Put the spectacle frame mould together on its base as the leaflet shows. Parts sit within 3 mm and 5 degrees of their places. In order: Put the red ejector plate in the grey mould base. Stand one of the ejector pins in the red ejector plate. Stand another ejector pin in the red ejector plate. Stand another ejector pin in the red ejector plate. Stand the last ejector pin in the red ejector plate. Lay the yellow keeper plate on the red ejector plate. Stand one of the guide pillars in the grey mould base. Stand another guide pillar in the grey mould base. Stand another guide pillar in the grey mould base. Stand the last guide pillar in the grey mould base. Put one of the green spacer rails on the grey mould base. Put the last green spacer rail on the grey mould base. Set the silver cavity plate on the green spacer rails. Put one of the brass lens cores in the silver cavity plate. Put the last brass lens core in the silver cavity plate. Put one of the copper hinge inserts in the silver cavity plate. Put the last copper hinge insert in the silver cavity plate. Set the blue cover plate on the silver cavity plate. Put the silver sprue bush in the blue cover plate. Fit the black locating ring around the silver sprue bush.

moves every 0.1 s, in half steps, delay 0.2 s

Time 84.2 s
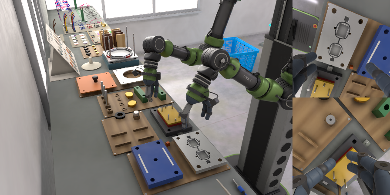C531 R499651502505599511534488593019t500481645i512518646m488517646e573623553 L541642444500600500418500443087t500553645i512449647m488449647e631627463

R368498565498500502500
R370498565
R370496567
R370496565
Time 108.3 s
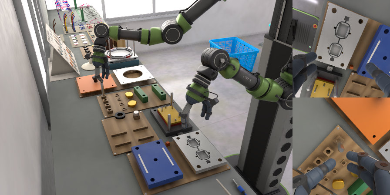C531 R437651552504599509534490594018t500482645i512518646m488517646e527595566 L541642444500600500418500443087t500553645i512449647m488449647e631627463

hold
R502498498
hold
hold
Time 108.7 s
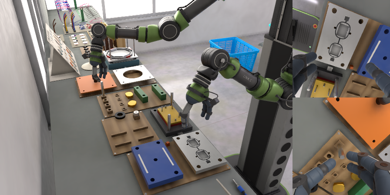C531 R434651553503600509534490594018t500482645i512518646m488517646e525592566 L541642444500600500418500443087t500553645i512449647m488449647e631627463

hold
R505496497
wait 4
R502512500
R502528500
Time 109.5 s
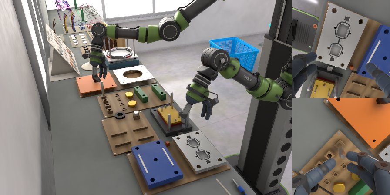C531 R434651553503600509534490594018t500482645i512518646m488517646e525593566 L541642444500600500418500443087t500553645i512449647m488449647e631627463

R502548500502498500500
R504558501
R504554499
R504544499
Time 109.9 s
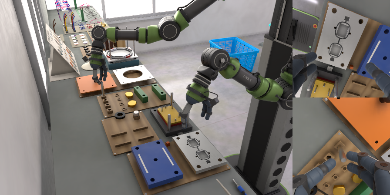C531 R434656553503599510534490594018t500482645i512518646m488517646e525592566 L541642444500600500418500443087t500553645i512449647m488449647e631627463

R502526498
hold
hold
hold
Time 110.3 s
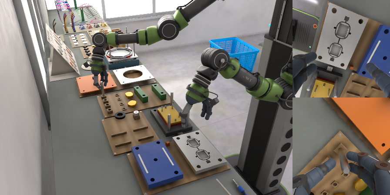C531 R434663553503599510533489594018t500482645i512518646m488517646e524591566 L541642444500600500418500443087t500553645i512449647m488449647e631627463

hold
Rt500504500i500497500m500497500
Ri500496500m500496500
Rt500504500
Rt500505500i500496500m500496500
Ri500496500m500496500
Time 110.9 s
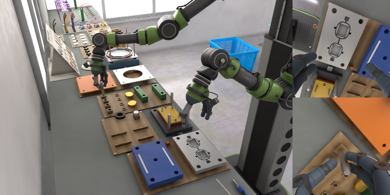C531 R434663553503599510533490594014t500484645i512516646m488515646e524591566 L541642444500600500418500443087t500553645i512449647m488449647e631627463

Rt500505500i500496500m500496500
Rt500502500i500496500m500496500
Ri500499500m500499500
Rt500504498i500497499m500498499
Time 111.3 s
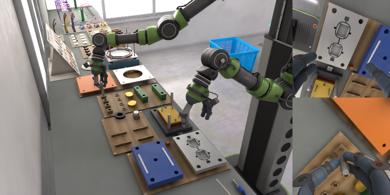C531 R434663553503599510533490594005t500489646i512512647m488511647e524591566 L541642444500600500418500443087t500553645i512449647m488449647e631627463

Rt500508496i500495497m500496497
R504496501t500508496i500494497m500495497
R504488501t500508497i500493497m500494498
R504476501m500495499
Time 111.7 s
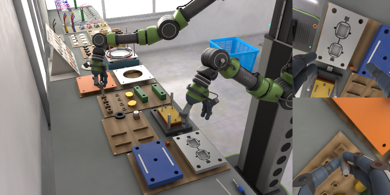C531 R434663553503599510533489594003t500490645i512511646m488510646e524591566 L541642444500600500418500443087t500553645i512449647m488449647e631627463

R502468498
R504464499
R514462493500502500500
R528464485500504500500
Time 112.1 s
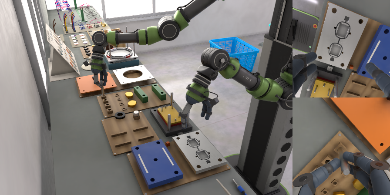C531 R434660553503599510533490594003t500491645i512511646m488510646e525592566 L541642444500600500418500443087t500553645i512449647m488449647e631627463

R553470470500508500500
R578480457500512500500
R603488444500514500500
R619492437500516500500
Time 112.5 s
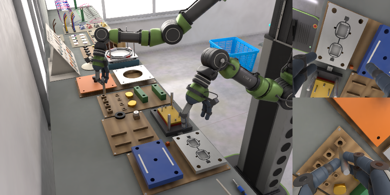C531 R439655550503599510536490593002t500491645i512511646m488510646e529596565 L541642444500600500418500443087t500553645i512449647m488449647e631627463

R626494432500518500500
R629494430500518498500
R629494431498518498500
R629496430498520498500
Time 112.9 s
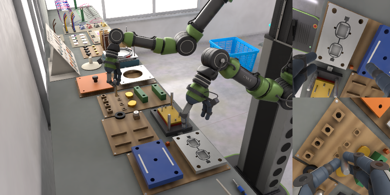C531 R457654540504599509544490589002t500491645i512511646m488510646e545610562 L541642444500600500418500443087t500553645i512449647m488449647e631627463

R629496430498520500500
R629496430500520500500
R629496430500518500500
R626496432500518500500
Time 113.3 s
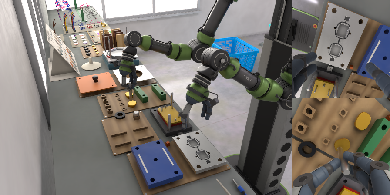C531 R477654529505600508553490584002t500491645i512511646m488510646e562620559 L541642444500600500418500443087t500553645i512449647m488449647e631627463

R617500436500516500500
R603504446500514498500
R576514460500510498500
R550520476
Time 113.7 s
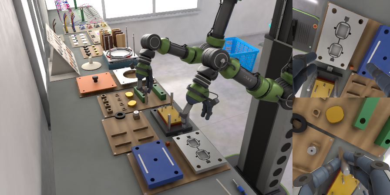C531 R496654519505600508561490579002t500491645i512511646m488510646e578625559 L541642444500600500418500443087t500553645i512449647m488449647e631627463

R527518487498504500500
hold
R504504499
hold
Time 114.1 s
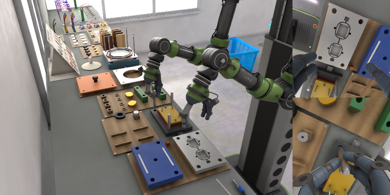C531 R504657514506600508564490577002t500491645i512511646m488510646e585626561 L541642444500600500418500443087t500553645i512449647m488449647e631627463

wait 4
R502498502
hold
hold
R502500502500500498500
R502506502
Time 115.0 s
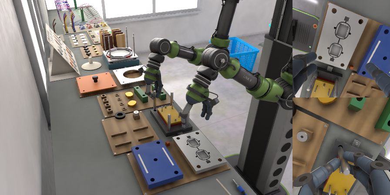C531 R504657514506600507564490576002t500491645i512511646m488510646e585626561 L541642444500600500418500443087t500553645i512449647m488449647e631627463

R504510503501500496500
R504512503
R504512503
R502512500
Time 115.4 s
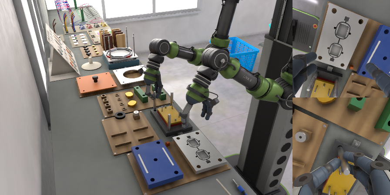C531 R504658515507599507564490576002t500491645i512511646m488510646e585626561 L541642444500600500418500443087t500553645i512449647m488449647e631627463

R502512500
R502512500
R502512500
R502512500
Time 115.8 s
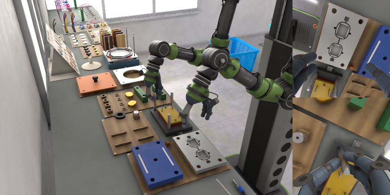C531 R504661515508599508564489576002t500491645i512511646m488510646e585626561 L541642444500600500418500443087t500553645i512449647m488449647e631627463

R502512500
R502512500
R502510500
hold
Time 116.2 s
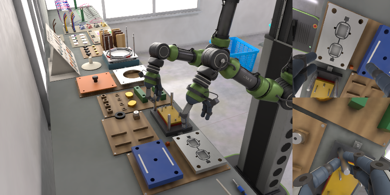C531 R504663515508599508564489576002t500491645i512511646m488510646e586626561 L541642444500600500418500443087t500553645i512449647m488449647e631627463

R502504500
hold
R502500500
hold
Rt500506498m500495498
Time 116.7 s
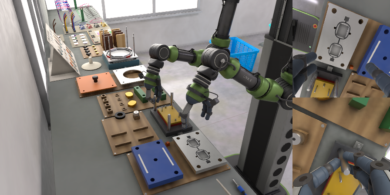C531 R504664515508599508564489576002t500491645i512511646m488510646e586626561 L541642444500600500418500443087t500553645i512449647m488449647e631627463

Rt500503499i500497499m500498499
Rt500499500i500501500m500501500
Rt500498500i500502500m500502500
Rt500497500i500503500m500503500
R502492502t500496500i500504500m500504500
R502482502t500490500i500510500m500511500
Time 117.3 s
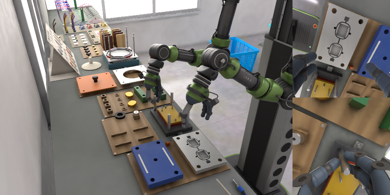C531 R504664515508599508564489576006t500489645i512513646m488511646e586626561 L541642444500600500418500443087t500553645i512449647m488449647e631627463

R502462500t500486500i500513500m500514500
R500442500t500488500i500510500
R500432500
R502432500
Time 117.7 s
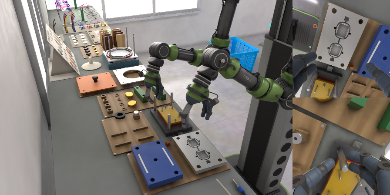C531 R504661515508599508564489576028t500477645i512523646m488522646e586626561 L541642444500600500418500443087t500553645i512449647m488449647e631627463

hold
R502484502
R502504502
R502508502
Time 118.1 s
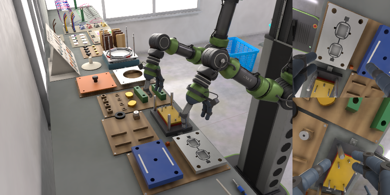C531 R504652515508599507564489576037t500473645i512527646m488526646e583626560 L541642444500600500418500443087t500553645i512449647m488449647e631627463

hold
hold
R502500500
hold
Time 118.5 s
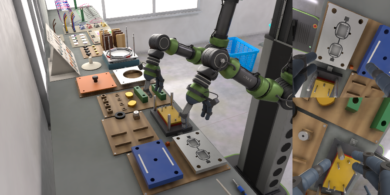C531 R504653515508599508564489576037t500473645i512527646m488526646e583626560 L541642444500600500418500443087t500553645i512449647m488449647e631627463

R502498500 L502496500
R502488500e500490500 L502488500e498490500
R502472500e500474500 L502472500e498474500
R502452500e498456500 L502452500e496456499
R502436500e496446497 L502436500e494446499
R502432500e496442497 L502432500e494442499
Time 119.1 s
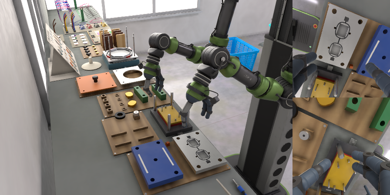C531 R504651515508599508564489576037t500473645i512527646m488526646e583625560 L541640444500600500418500443087t500553645i512449647m488449647e631626463

R502434500e496442497 L502434500e494442499
R502438500e498442500 L502440500e496442499
R502442500e498442500 L502442500e498442500
R502442500e498442500 L502442500e498442500
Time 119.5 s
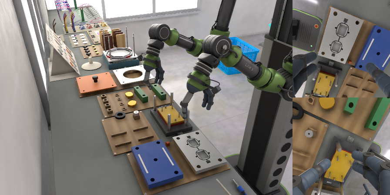C531 R504641515508599508564489576037t500473645i512527646m488526646e583616560 L541630444500600500418500443087t500553645i512449647m488449647e630617463

R502444500e500442500 L504444501e500442500
R502452500e502444500 L504452501e504442501
R502468500e504456503 Le506456501
hold
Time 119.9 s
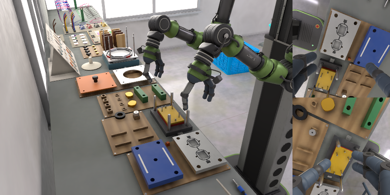C531 R504631515508599508564489576037t500473645i512527646m488526646e583607560 L541621443500600500418500443087t500553645i512449647m488449647e630608463

hold
L500496502
hold
hold
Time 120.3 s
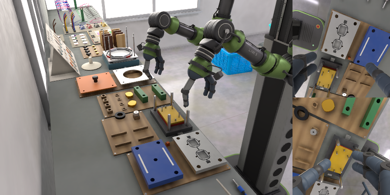C531 R504629515508599508564489576037t500473645i512527646m488526646e584602560 L541618444500600500418500443087t500553645i512449647m488449647e631603463

L502498500
R501502506
R496510518500504502500
R489526534500508502500
R479544555497514504500
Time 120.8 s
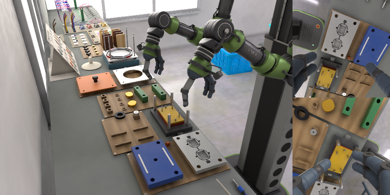C531 R504629515508599508564489576037t500473645i512527646m488526646e584602560 L541618444500600500418500443087t500553645i512449647m488449647e631603463

R469560573497520505500
R463574590497526505500
R459580600496530507500
R456584605496532507500
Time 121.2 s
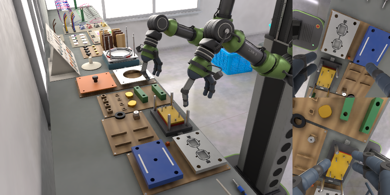C531 R501635522507600506568491572037t500473645i512527646m488526646e586602562 L541618443500600500418500443087t500553645i512449647m488449647e631603463

R455586607496532507500
R455586607498532508500
R458586606498530508500 L502498500
R459582598498528508500
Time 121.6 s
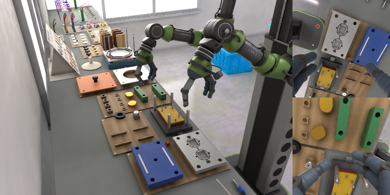C531 R494648538505600503580494560037t500473645i512527646m488526646e589602565 L541618444500600500418500443087t500553645i512449647m488449647e631603463

R467576583498524508500
R475564560499520506500
R486548536499514506500
R494526517
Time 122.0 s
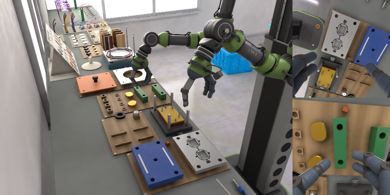C531 R488660552502600501588497548037t500473645i512527646m488526646e588602567 L541618444500600500418500443087t500553645i512449647m488449647e631603463

R499512506
hold
hold
R502498500
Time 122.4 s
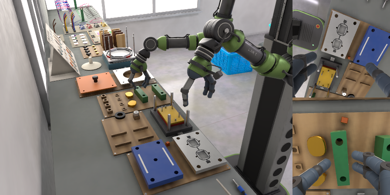C531 R485667558500600500591500541037t500473645i512527646m488526646e587602567 L541618444500600500418500443087t500553645i512449647m488449647e631603463

hold
R502510500
R500524500500500498500
R500534500
R500536500
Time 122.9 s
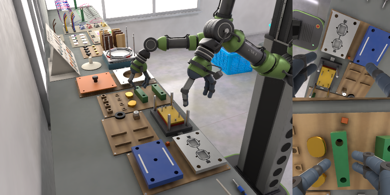C531 R485668558500600500591500541037t500473645i512527646m488526646e587602567 L541618444500600500418500443087t500553645i512449647m488449647e631603463

R502528500
hold
hold
hold
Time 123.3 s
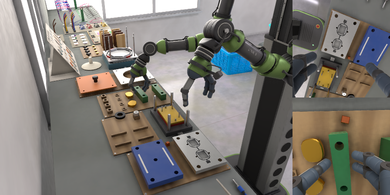C531 R485674558501600500591499541037t500473645i512527646m488526646e586602567 L541618444500600500418500443087t500553645i512449647m488449647e631603463

hold
Rt500505500i500496500m500496500
hold
Ri500496500m500496500
Rt500505500i500496500m500496500
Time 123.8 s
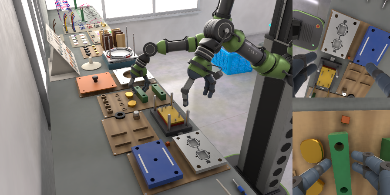C531 R485674558500600500591499541033t500475645i512525646m488525646e586602567 L541618444500600500418500443087t500553645i512449647m488449647e631603463

Rt500499500i500496500m500496500
Rt500499500i500496500m500499500
Rt500508498i500495499m500496499
Rt500519493i500489496m500489496
Rt500527488i500483493m500482493
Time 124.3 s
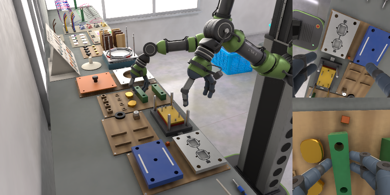C531 R485674558501600500591499541028t500476646i512521647m488522646e586602567 L541618444500600500418500443087t500553645i512449647m488449647e631603463

Ri500482493m500482493
R502494498500498500500i500481493m500481493
R502484498500494500500t500523490
R505474495500490502500
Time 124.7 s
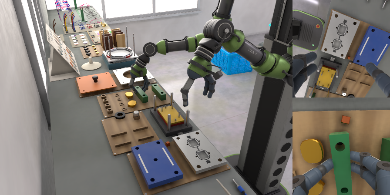C531 R485674558501600500591499541024t500480644i512521646m488521646e586602567 L541618444500600500418500443087t500553645i512449647m488449647e631603463

R511464488500480502500
R517458477500470502500
R526454464500462500500
R529454457500456500500
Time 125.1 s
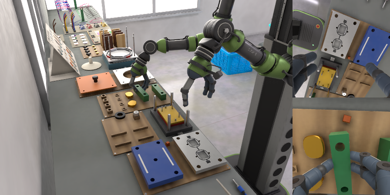C531 R485671557500600500588500547024t500480644i512521646m488521646e586602567 L541618444500600500418500443087t500553645i512449647m488449647e631603463

R534456454500452500500
R534458452500450500500
R536460452500450500500
R534462452498450500500
